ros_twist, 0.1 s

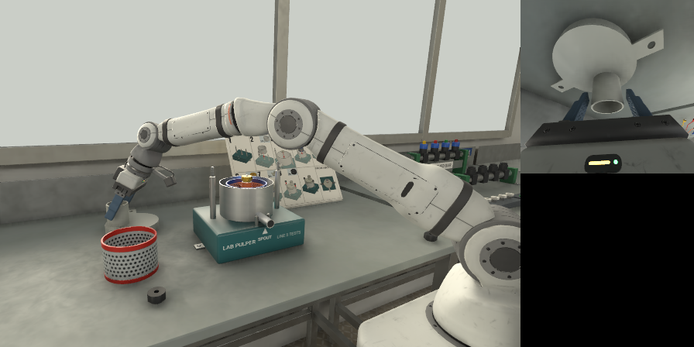R 682 544 63, 22 45 -86, -89 45 0, 69. Camera -162 568 332, 86 -46 -21, -47 -88 2

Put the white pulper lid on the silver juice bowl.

twist: {linear: {x: 0.000, y: 0.000, z: 0.000}, angular: {x: 0.00, y: 0.00, z: 0.00}}
gripper: {position: 0.050}
